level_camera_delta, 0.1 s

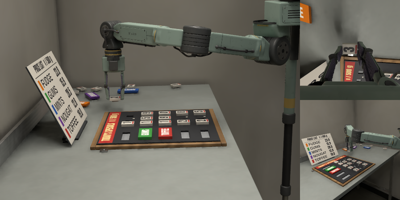R -149 420 1865, -1 100 -1, 100 1 5, 41. Base. Camera 485, -1 23 97, 100 4 0

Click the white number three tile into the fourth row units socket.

R544492461501501499491 B500500500
